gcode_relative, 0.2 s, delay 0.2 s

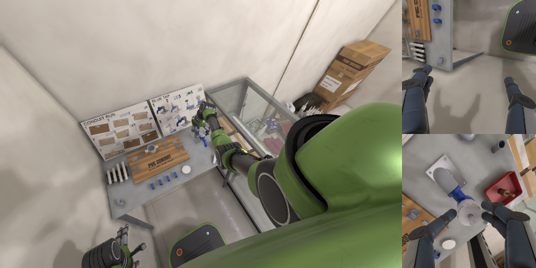R 648 -348 140, -9 -15 -98, -54 -83 17, 44, tips 0 -31 146, 12 30 146, -12 30 146. L 243 221 194, 43 0 -90, -90 0 -43, 126, tips 0 75 145, 12 -74 147, -12 -74 147. Camera 97 -36 983, 52 -29 -80, -48 -88 0

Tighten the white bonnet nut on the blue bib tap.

T1 G91 G1 X-0.8 Y-0.5 Z0.0 A0.1 B0.2 C25.0 S44.2
